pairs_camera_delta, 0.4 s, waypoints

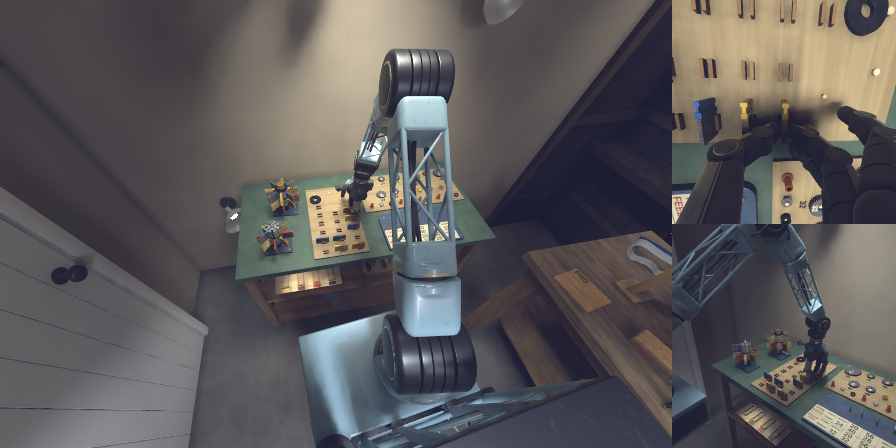R 77 -83 1149, -13 55 82, -16 -83 53, 3, tips 0 -14 177, 30 79 178, 0 12 178, -30 19 178. Camera 903, 0 -62 -79

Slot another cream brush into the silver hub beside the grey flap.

position x=-1 y=-5 z=-9 rotation rx=+0.0 ry=+0.2 rz=+0.2 grip=-3 thumb thumb_x=+0 thumb_y=+10 thumb_z=-4 index index_x=+0 index_y=+0 index_z=+0 middle middle_x=+0 middle_y=-14 middle_z=-6 ring ring_x=+0 ring_y=+0 ring_z=+0
